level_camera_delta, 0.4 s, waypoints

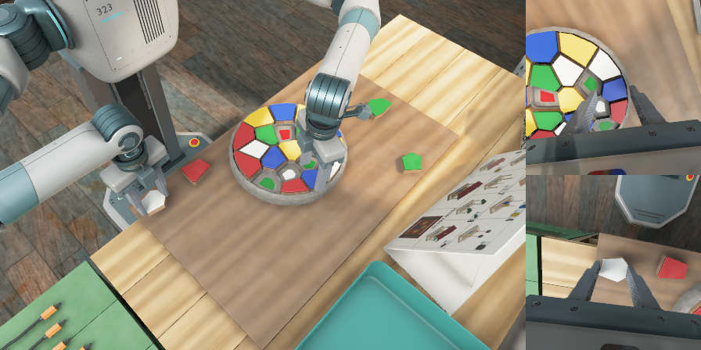R -254 810 446, 0 100 0, 67 0 74, 53. L 116 797 512, 0 100 0, 39 1 -92, 66. Base. Camera 879, 0 84 54, 100 0 0

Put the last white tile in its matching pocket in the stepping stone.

R641467538499514500490 L596489522500493500500 B500500500
